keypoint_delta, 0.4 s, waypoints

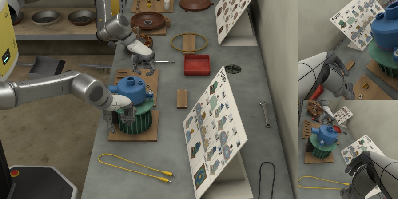R -139 1018 1252, 1 100 0, 75 0 67, 44, tips 14 21 134, 25 80 135, 6 81 135, -11 43 71. L -69 1121 1706, -1 100 -2, -94 -1 33, 10, tips 17 -32 122, 18 -69 124, 7 -47 80, -11 -44 71. Base. Camera 1246, -2 59 81, 100 4 0

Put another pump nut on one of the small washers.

R500500500496501497503501503t500500500m500500500r500500499 L495584524506499496500499515t500499500i500500500m500500500r500500499 B500500500
